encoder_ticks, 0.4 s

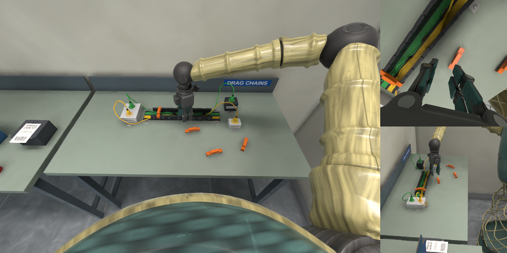R joints 106 35 66 111 97 71 145, 679 -64 103, 0 1 -100, -95 -30 -1, 36. Torso joints 623. Base. Head -8 50. Camera 127 -12 667, 64 -9 -76, -14 -99 0
3253,2441,2800,3308,3156,2861,3697,36,623,0,0,2048,1958,2613

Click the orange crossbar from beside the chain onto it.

3261,2484,2775,3356,3139,2845,3828,36,623,0,0,2048,1959,2612
